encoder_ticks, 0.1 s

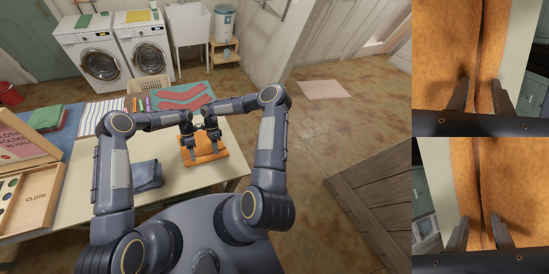R joints 20 64 30 85 -40 84 -57, 405 -181 848, -59 0 -81, 81 0 -59, 32. L joints -11 78 25 67 -24 82 -44, 401 -53 848, -60 0 -80, -80 -1 60, 32. Torso joints 554. Base. Head -16 56. Camera 42 -21 1556, 54 -16 -83, -28 -96 0
2274,2772,2390,3012,1592,2999,1401,32,1926,2935,2332,2813,1775,2979,1547,32,554,0,0,2048,1864,2681

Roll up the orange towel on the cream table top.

2280,2765,2388,3042,1592,2983,1411,32,1928,2931,2332,2843,1778,2961,1557,29,553,0,0,2048,1864,2681
